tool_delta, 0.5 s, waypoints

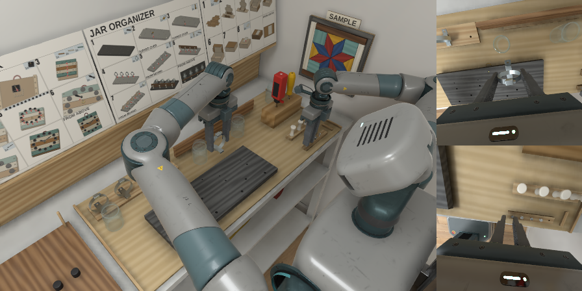R 344 829 917, -3 100 -2, 73 3 69, 20. L -2 742 812, -1 100 0, 71 0 70, 63. Base. Camera 887, 0 68 73, 100 0 0

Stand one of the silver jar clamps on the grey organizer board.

R500500500 L427572545499500500490 B500500500
